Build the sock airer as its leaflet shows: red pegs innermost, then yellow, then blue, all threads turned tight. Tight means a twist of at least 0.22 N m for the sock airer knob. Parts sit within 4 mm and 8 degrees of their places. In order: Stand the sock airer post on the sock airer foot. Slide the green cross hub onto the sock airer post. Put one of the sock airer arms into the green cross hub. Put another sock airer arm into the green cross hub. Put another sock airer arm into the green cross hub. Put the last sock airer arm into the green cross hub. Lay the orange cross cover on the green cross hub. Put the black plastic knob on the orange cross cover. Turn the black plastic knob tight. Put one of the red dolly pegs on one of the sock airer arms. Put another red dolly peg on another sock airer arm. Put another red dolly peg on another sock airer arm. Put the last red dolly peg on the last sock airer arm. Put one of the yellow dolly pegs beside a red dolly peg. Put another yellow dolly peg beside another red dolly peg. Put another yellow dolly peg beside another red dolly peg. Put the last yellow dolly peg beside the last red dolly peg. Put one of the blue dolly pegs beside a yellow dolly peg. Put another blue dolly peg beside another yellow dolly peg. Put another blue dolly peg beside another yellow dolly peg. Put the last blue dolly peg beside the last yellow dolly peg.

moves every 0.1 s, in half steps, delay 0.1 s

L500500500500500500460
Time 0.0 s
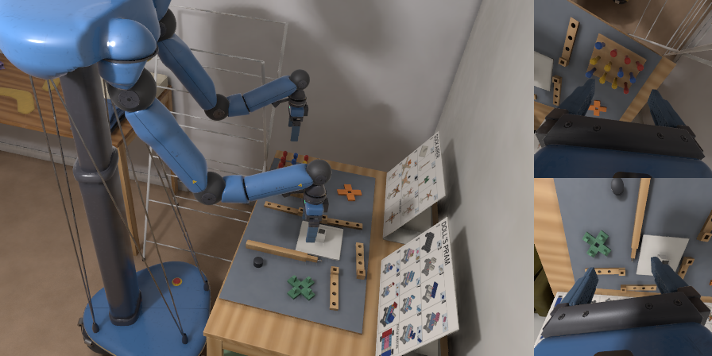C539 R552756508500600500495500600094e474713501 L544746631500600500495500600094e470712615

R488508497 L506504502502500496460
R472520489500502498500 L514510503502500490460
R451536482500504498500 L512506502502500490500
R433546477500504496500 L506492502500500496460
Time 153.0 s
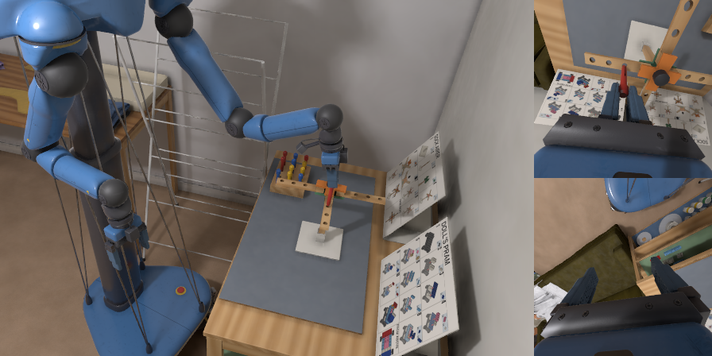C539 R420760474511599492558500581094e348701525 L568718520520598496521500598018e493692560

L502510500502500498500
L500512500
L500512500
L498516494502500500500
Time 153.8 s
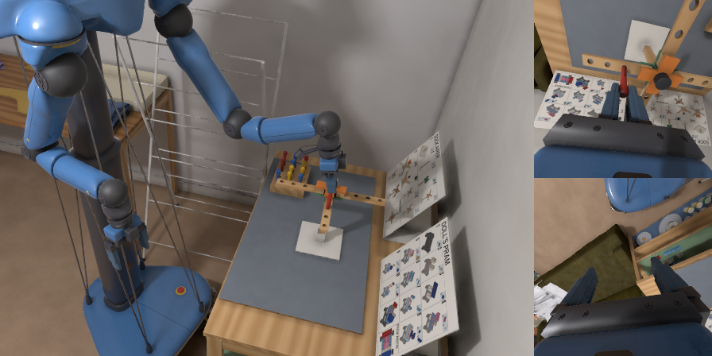C539 R420760474511599492558500581094e348701525 L567721519521598497521498598018e491693559

hold
hold
hold
L500538500
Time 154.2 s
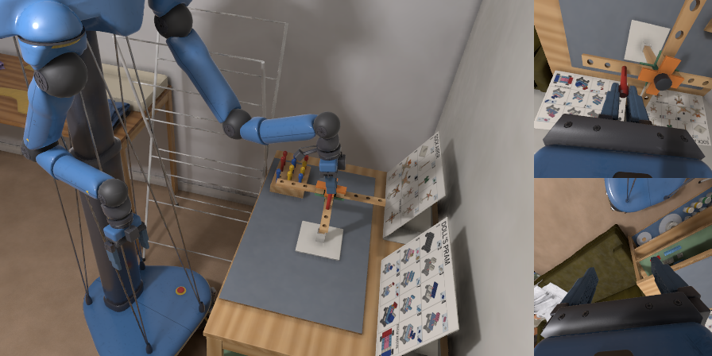C539 R420760474511599492558500581094e348701525 L567722518521598497521498598018e491693559

L500566502
L500580504
L500580504
L500570502
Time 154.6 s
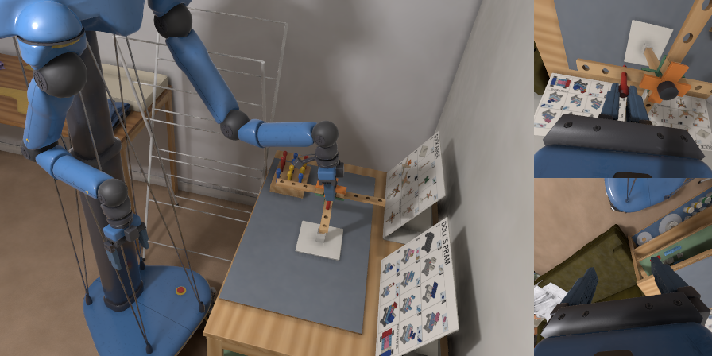C539 R420760474511599492558500581094e348701525 L567731518522598498521498598018e489695560

L500554502
L500532502
L500518502
hold
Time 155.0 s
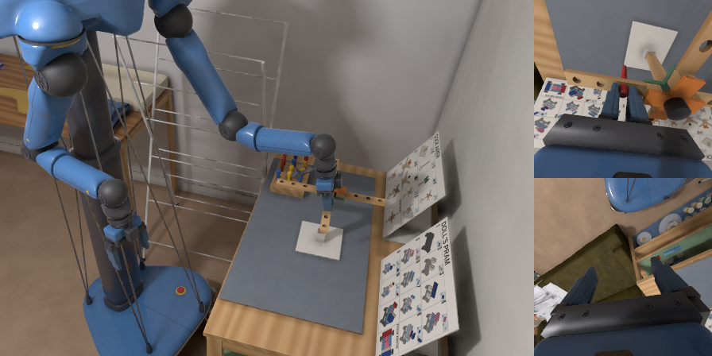C539 R420760474511599492558500581094e348701525 L568740519522598498521498598018e488697561

hold
L500502508498500502500
L500496512494500502512
L502496510
hold
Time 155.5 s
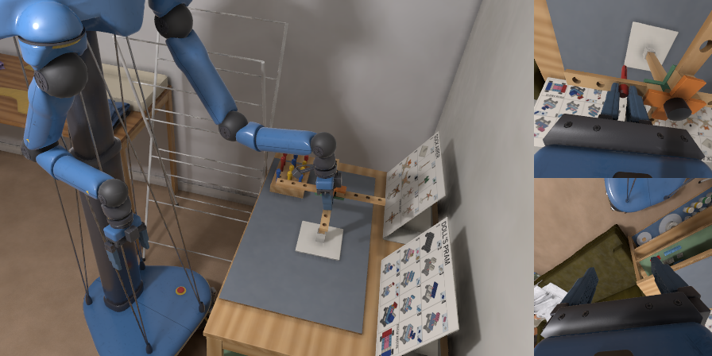C539 R420760474511599492558500581094e348701525 L568740520521598495522500598018e488698563

hold
L498494500
L500474500
L500452506
